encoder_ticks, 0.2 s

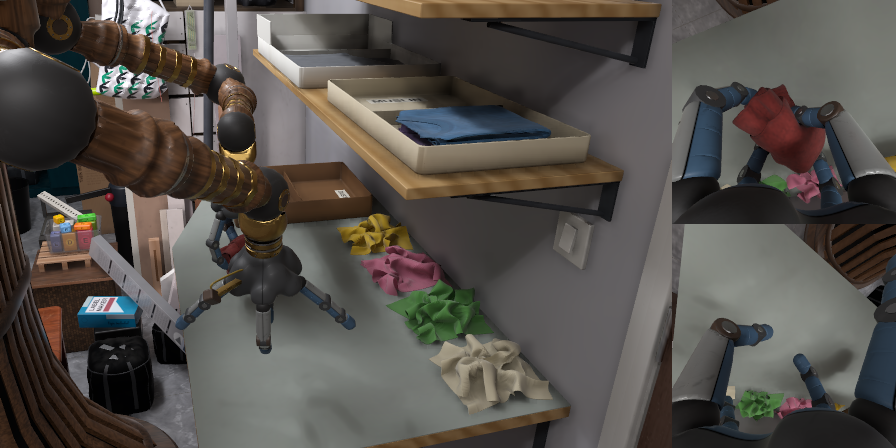R joints 75 97 -120 129 80 -53 -27, 479 -341 927, 3 17 -98, 17 97 18, 50, tips 0 -35 179, 146 0 158, 0 35 179, -146 0 158. L joints 30 69 -103 123 62 -91 38, 472 -3 911, 4 0 -100, -54 84 -2, 28, tips 0 23 179, 58 0 179, 0 -24 180, -58 0 179. Torso joints 400. Camera 379 -1275 1552, 21 89 -41, 98 -22 3
2902,3148,677,3513,2964,1443,1736,50,0,-35,179,146,0,158,0,35,179,-146,0,158,2392,2828,871,3449,2758,1012,2479,28,0,23,179,58,0,179,0,-24,180,-58,0,179,400

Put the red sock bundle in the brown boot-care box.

2902,3148,678,3514,2964,1443,1737,50,0,-35,179,146,0,158,0,35,180,-145,0,158,2438,2842,857,3479,2751,1013,2448,25,0,22,179,57,0,179,0,-23,179,-57,0,179,400
